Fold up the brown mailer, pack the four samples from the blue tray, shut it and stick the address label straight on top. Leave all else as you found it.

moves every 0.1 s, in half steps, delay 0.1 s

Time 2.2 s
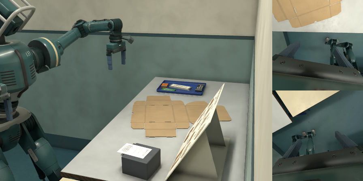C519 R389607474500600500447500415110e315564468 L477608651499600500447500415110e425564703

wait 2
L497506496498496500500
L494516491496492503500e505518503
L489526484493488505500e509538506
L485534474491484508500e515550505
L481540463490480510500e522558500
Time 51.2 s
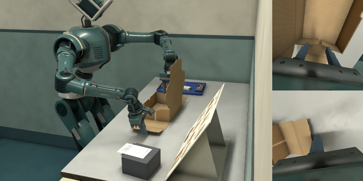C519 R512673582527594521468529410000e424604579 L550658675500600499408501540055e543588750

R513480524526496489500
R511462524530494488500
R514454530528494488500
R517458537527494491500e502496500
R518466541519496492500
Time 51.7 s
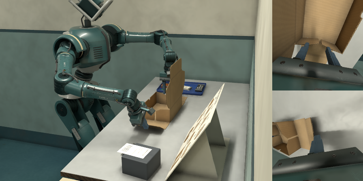C519 R515665588535584542475552418000e422606580 L550658675501600499408501540055e543588750

R518476539507498497512
R517492535496500501500
R514510528489502506526
R507536517482504510500
R501554506478504510500
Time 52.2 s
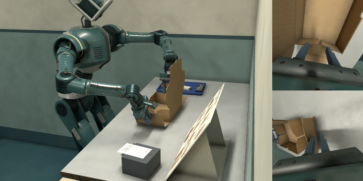C519 R518663597535583543475552418022e424605580 L550658675501600499408501540055e543588750

R500542500483502507500
R500520498
hold
hold
hold
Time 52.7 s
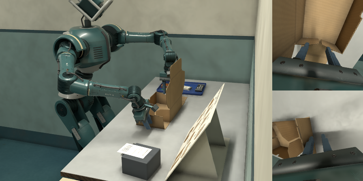C519 R518669596532588534472543414026e426606580 L550658675501600499408501540055e543588750

R506486509507498497503
R509470517515496495508
R513460526519494492500
R515460534521494492508
R519464543523496491500
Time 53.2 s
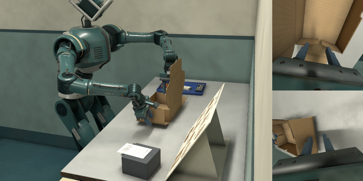C519 R520662601535582545477554419041e426606580 L550658675501600499408501540055e543588750

R522472551523496491507
R523482557517498493500e513504504
R524488559511498496508
R527496564504498499500
R529502568496500501507
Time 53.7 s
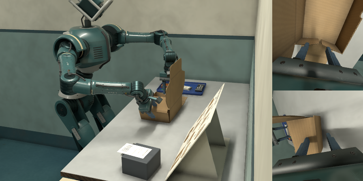C519 R526656614538573556482566427056e429607581 L550658675501600499408501540055e543588750

R526504562483502497500
R522502551472504491500
R515510534465506488500
R507524515466510490500
R502532502464510495500
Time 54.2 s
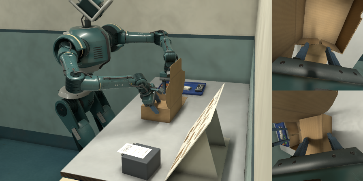C519 R531658626544581539482550416063e435606582 L550658675501600499408501540055e543588750

R500532498464512501491e524490506
R499532496462514505500e530492508
R498534492462516505483e535500514
R500534490465516507500e540506519
R500534490465516509492e545506522
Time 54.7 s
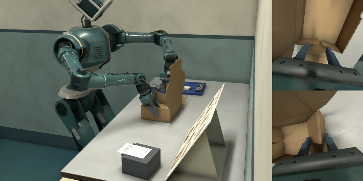C519 R530665626546589505470521407044e440605584 L550658675501600499408501540055e543588750

R500528492469514510500e541504521
R498520492477510509494
R497510486487506507500
R497504486496502503490
R497502486500500500486
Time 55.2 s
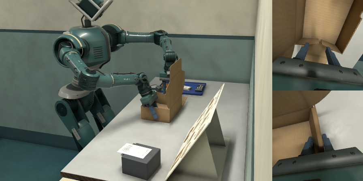C519 R530670624539591484462500408029e449606588 L550658675500600498408501540055e543588750

R495504485498502500490
R498504488496500503490
R498504492496500503490
R499504494498500502492
R500504498498500500493
